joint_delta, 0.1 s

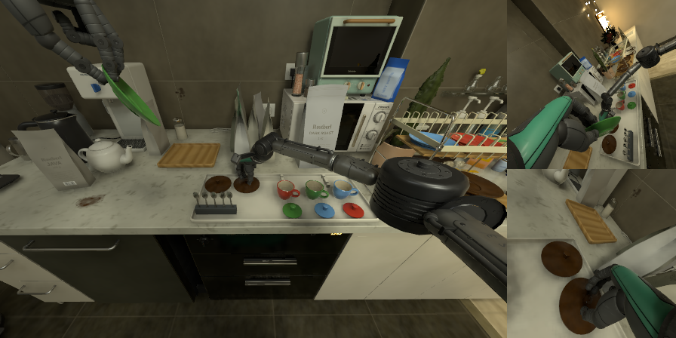R joints 89 11 -94 55 80 -46 12, 662 30 43, 0 0 -100, 82 57 0, 30, tips 15 25 125, 24 70 126, 6 70 126, -10 40 66, -21 39 59. L joints 148 71 -101 101 131 -74 -16, 425 221 438, 14 -21 -97, -56 79 -25, 0, tips 15 -40 124, 24 -53 126, 6 -54 125, -10 -43 56, -22 -41 51. Torso joints 260. Base. Head 0 30. Camera 139 0 470, 81 0 -59, 0 -100 0

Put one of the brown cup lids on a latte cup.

R494498499496496506499501t500500500i500500500m500500500r500500500l500500500 Lt502487495i498507497m499507496r500500500l501501501 B500500500 E500500
